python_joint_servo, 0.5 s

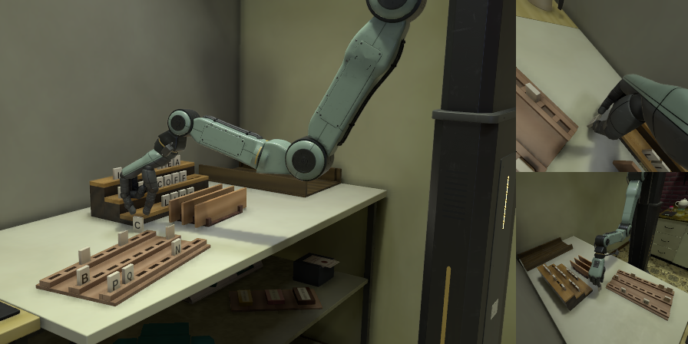R joints -16 21 86 6 -71 -9, 680 210 70, -1 1 -100, 91 42 0, 7, tips 19 37 149, 21 75 150, 8 52 90, -13 49 79. Torso joints 647. Base. Camera -456 1198 477, 59 -78 -20, -80 -60 1
arm.servo_j([-0.272, 0.364, 1.507, 0.109, -1.238, -0.162])
arm.gripper.move(0.007)
arm.move_thumb(0.019, 0.037, 0.149)
arm.move_index(0.021, 0.075, 0.150)
arm.move_middle(0.008, 0.052, 0.090)
arm.move_ring(-0.013, 0.049, 0.079)
torso.move(0.647)
base.move(0.000, 0.000, 0.000)

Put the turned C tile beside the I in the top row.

arm.servo_j([-0.427, 0.379, 1.481, -0.376, -1.336, 0.622])
arm.move_index(0.020, 0.075, 0.150)
arm.move_middle(0.008, 0.053, 0.089)
